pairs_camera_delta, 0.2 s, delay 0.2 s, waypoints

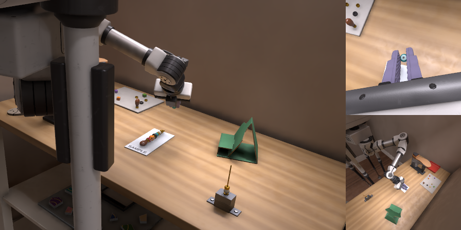R 5 -38 1198, 4 38 92, 99 14 -10, 12. Base. Camera 572, 9 -91 -41

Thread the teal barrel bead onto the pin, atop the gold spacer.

position x=+43 y=+35 z=-90 rotation rx=-0.9 ry=+5.3 rz=+2.8 grip=-12 | base forward=+0 left=+0 turn_left=+0.0
